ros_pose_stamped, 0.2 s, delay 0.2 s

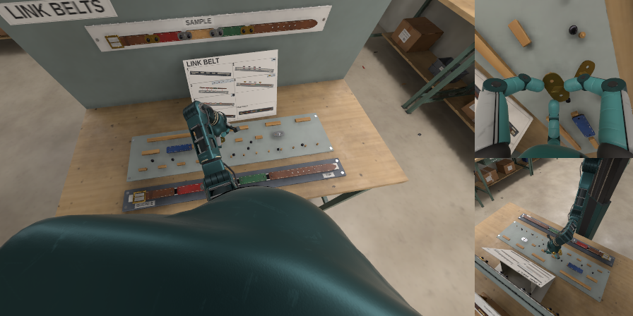R 499 254 44, 0 0 -100, -85 52 0, 36, tips 0 -26 136, 23 13 136, -22 13 136. Base. Head 19 62. Camera 91 22 743, 44 15 -89, 33 -95 0
pose: {position: {x: 0.4995, y: 0.2542, z: 0.0438}, orientation: {x: -0.489, y: 0.872, z: -0.001, w: 0.002}}
gripper: {position: 0.0356}
thumb: {thumb_x: 0.0000, thumb_y: -0.0260, thumb_z: 0.1363}
index: {index_x: 0.0230, index_y: 0.0133, index_z: 0.1364}
middle: {middle_x: -0.0222, middle_y: 0.0128, middle_z: 0.1359}
base: {forward: 0.0000, left: 0.0000, turn_left: 0.000}
head: {pan: 0.332, tilt: 1.089}

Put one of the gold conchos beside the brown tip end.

pose: {position: {x: 0.4717, y: 0.1575, z: 0.0472}, orientation: {x: -0.489, y: 0.872, z: -0.002, w: -0.008}}
gripper: {position: 0.0206}
thumb: {thumb_x: 0.0000, thumb_y: -0.0244, thumb_z: 0.1350}
index: {index_x: 0.0185, index_y: 0.0106, index_z: 0.1342}
middle: {middle_x: -0.0191, middle_y: 0.0113, middle_z: 0.1340}
base: {forward: -0.0001, left: 0.0000, turn_left: 0.000}
head: {pan: 0.329, tilt: 1.089}
